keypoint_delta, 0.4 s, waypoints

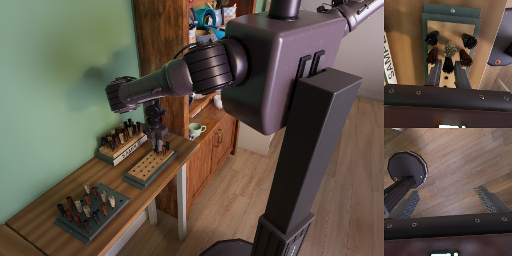R 610 349 1157, 0 100 0, 79 0 61, 110. L -160 758 953, 0 100 0, 87 0 -50, 23. Base. Camera 839, 0 56 83, 100 -1 0

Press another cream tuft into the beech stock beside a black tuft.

R500500500500500501500500501 L500490500509500495492500505 B500500500
